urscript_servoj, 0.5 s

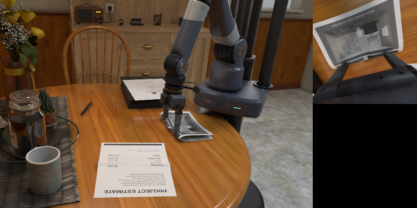R joints 22 42 115 0 24 24, 362 -123 30, 0 0 -100, 72 69 0, 110. Torso joints 487. Camera 1298 229 517, -84 -38 -39, -43 90 6
servoj([0.3869, 0.7252, 2.0056, -0.0030, 0.4113, 0.4237])
rq_move(0)
set_torso([0.487])

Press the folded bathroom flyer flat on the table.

servoj([0.3860, 0.7845, 2.0004, -0.0022, 0.3557, 0.4241])
